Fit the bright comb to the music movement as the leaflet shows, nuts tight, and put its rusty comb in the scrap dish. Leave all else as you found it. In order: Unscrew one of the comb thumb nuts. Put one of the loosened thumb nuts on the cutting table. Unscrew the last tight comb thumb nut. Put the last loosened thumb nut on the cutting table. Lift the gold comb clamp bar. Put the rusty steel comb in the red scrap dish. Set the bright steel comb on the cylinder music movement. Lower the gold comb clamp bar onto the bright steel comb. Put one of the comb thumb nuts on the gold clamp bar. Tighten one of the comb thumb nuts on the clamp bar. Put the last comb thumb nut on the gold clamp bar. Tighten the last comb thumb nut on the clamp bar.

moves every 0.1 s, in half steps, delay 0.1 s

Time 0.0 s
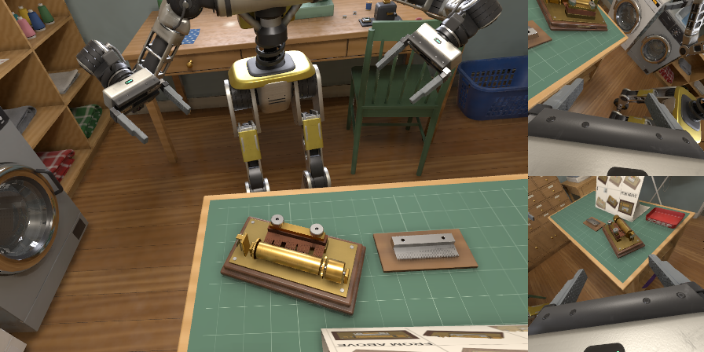C544 R439599393569550448440500420110e395619476 L566604423422559479454470584110e621590504

hold
B500500497
B500500491
B500500482
B500500472
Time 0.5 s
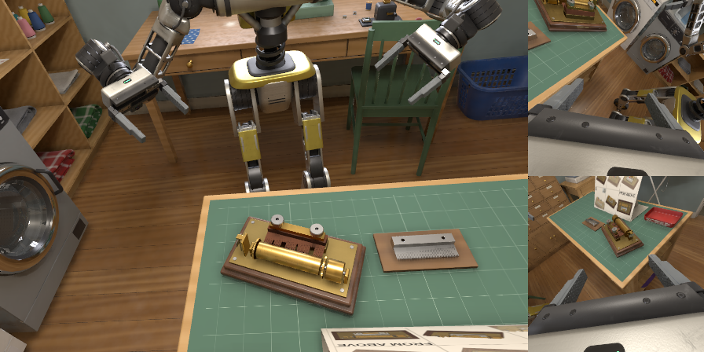C544 R437599394568550447439500421110e394619477 L564604422422559480456470585110e621590502

R498500501 B500500463
L497500499 B500500455
B500500447
B500500440
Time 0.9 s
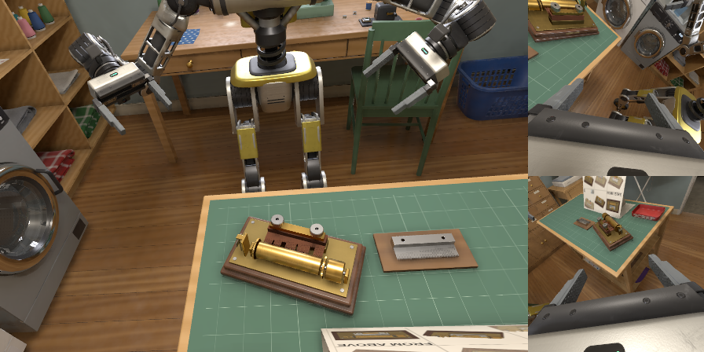C544 R421599404560550437428500431110e391619493 L551604413420559492469470590110e619590483

R498500501 B500500435
B500500430
B500500426
B500500423
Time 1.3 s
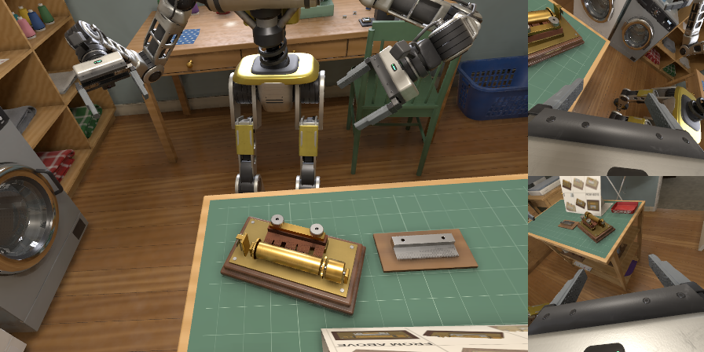C544 R404599420547550427416500445110e390619510 L533604404420559507486470594110e614590464

B500500422
B500500421
B500500421
B500500423
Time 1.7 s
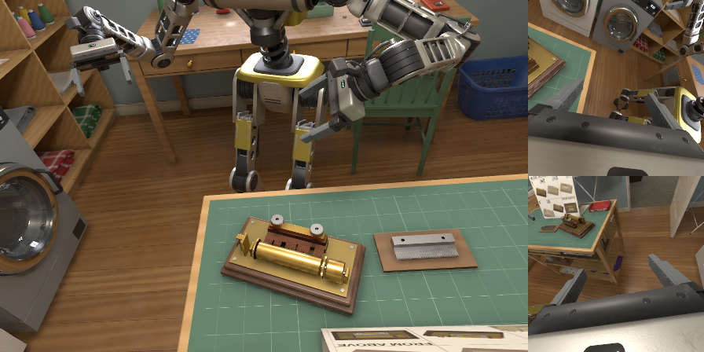C544 R384599448526550417405500470110e397619541 L504604398425559528512470595110e596590430

B500500426
B500500430
B500500434
B500500440
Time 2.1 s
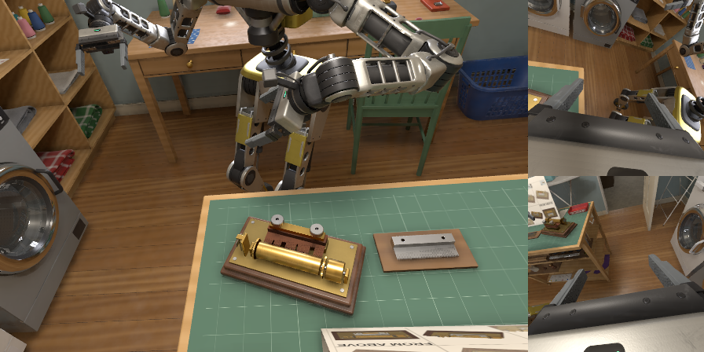C544 R374599473507550414400500492110e407619562 L480604398433559544533470590110e577590410

B500500447
B500500454
B500500462
R501500497 B500500470
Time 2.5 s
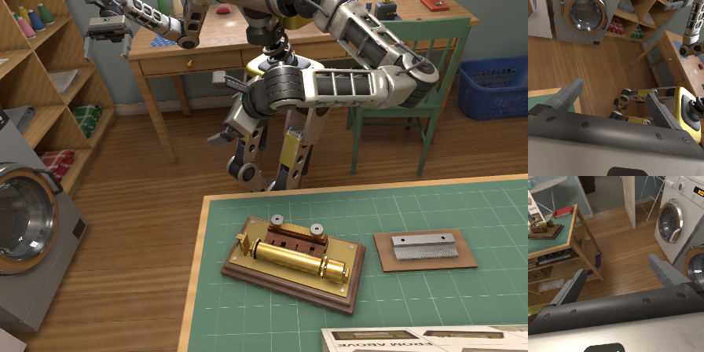C544 R371599490495550414400500505110e414619572 L466604401439559553544470585110e565590401

L502500499 B500500479
B500500489
L502500499 B503500497
B512500500
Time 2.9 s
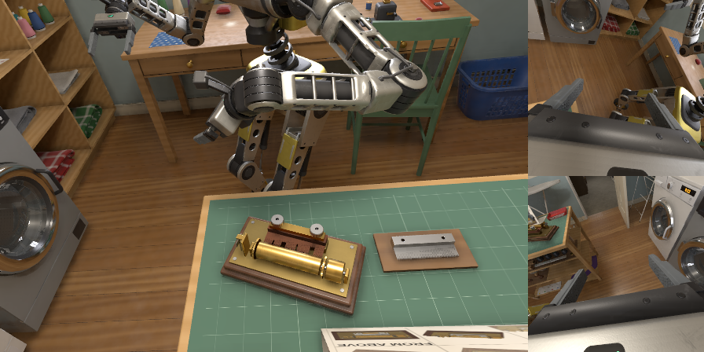C544 R370599496491550414401500511110e418619577 L460604403442559556549470582110e558590396

B525500501
B538500500
B549500500
B556500500
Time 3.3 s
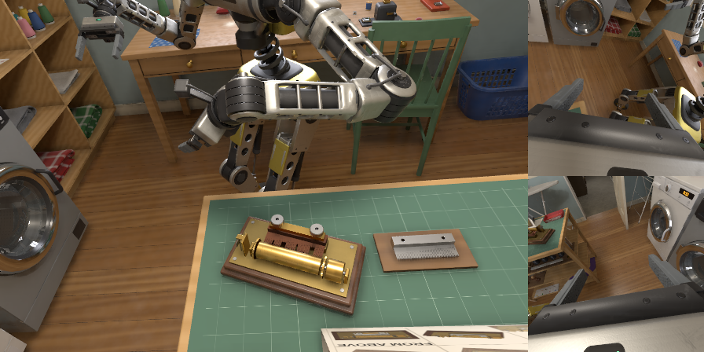C544 R358599486491550414401500511110e406619567 L449604393442559556548471582110e546590386

B560500500
R499500498 B560500500
B556500500
B549500500
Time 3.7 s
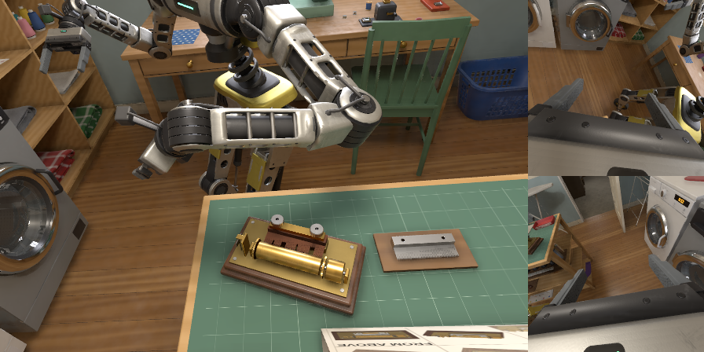C544 R338599468491550414401500510110e386619549 L429604375442559556548470582110e526590369

B539500500
B527500500
B513500500
B503500503
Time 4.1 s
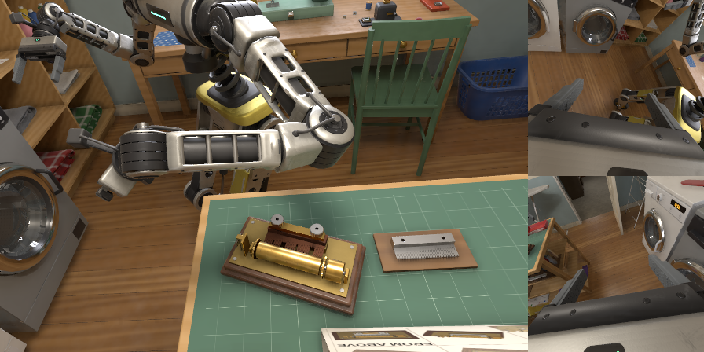C544 R328599460491550414401500510110e377619542 L419604367442559556549470582110e517590361

B498500509
B499500516
B500500524
R499502498 B501500533
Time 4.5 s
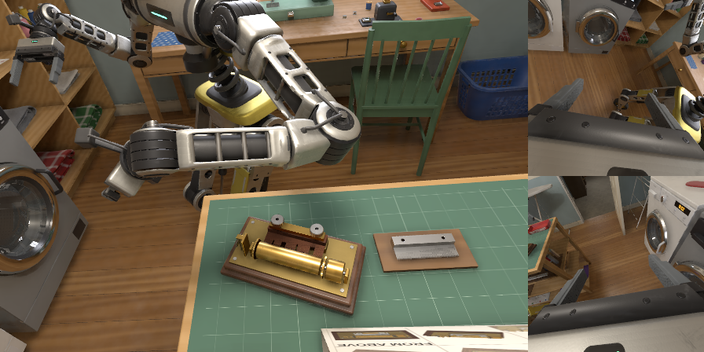C544 R329599456494550414400500507110e375619539 L423604366440559554546470584110e520590363

L502500499 B501500540
B500500547
R501500497 B500500554
B500500560
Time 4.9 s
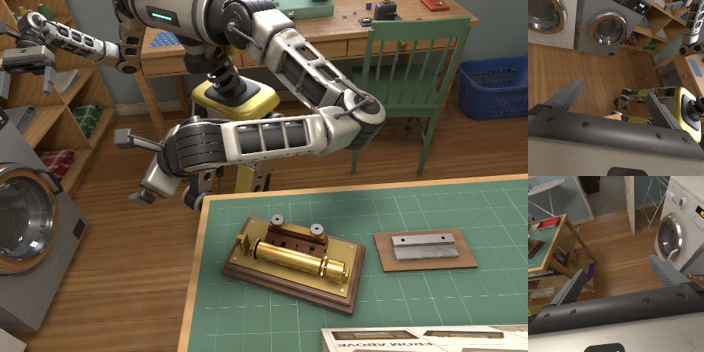C544 R332599439505550414400500494110e367619529 L437604363433559545534470589110e532590371

B500500565
B500500569
L503500501 B500500573
B500500576
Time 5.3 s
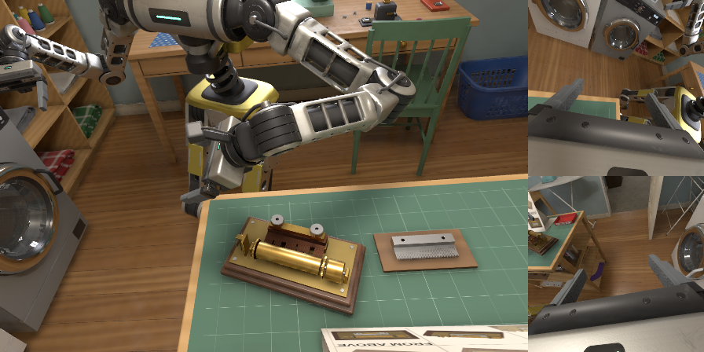C544 R343599411525550417404500470110e355619505 L463604362425559528512470595110e555590395

L500500500 B500500579
B500500580
B500500581
B500500580
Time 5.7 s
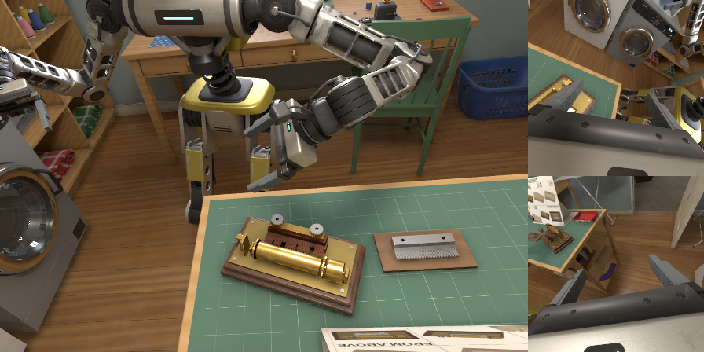C544 R360599386545550426415500448110e349619480 L489604368420559509488470595110e570590422

B500500579
B500500577
B500500575
B500500572
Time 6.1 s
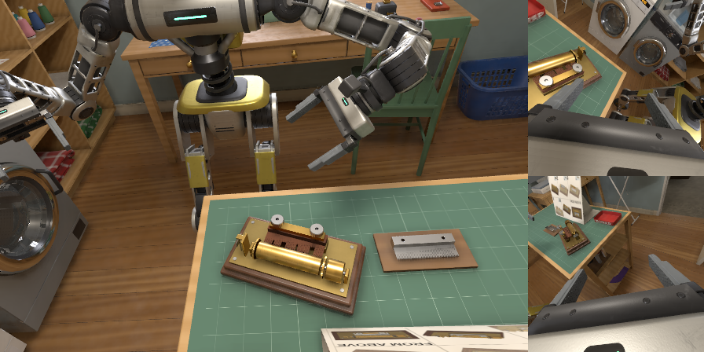C544 R383599366561550439430500429110e350619455 L513604379420559489466470589110e578590451

B500500567
B500500562
B500500556
B500500550
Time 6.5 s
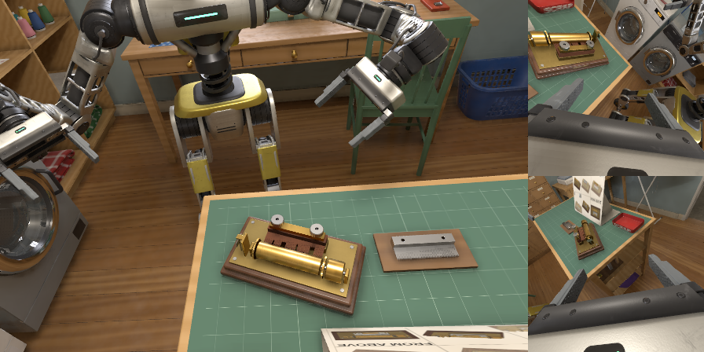C544 R405599354572550452445500417110e355619435 L529604392424559474449470581110e579590476

B500500543
R498500501 B500500536
L499500498 B500500528
B500500520
